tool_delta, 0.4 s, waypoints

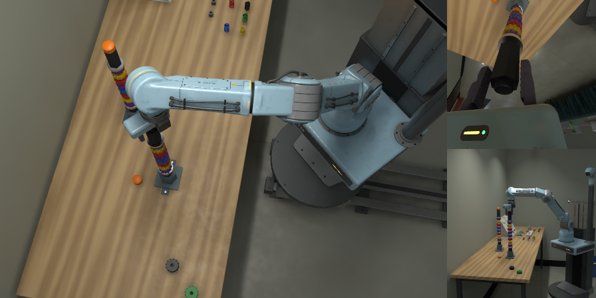R -151 1088 457, 0 100 -1, 82 1 57, 47. Base. Camera 2211, 1 94 34, 100 -1 0

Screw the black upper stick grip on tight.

R516493500500501405500 B500500500
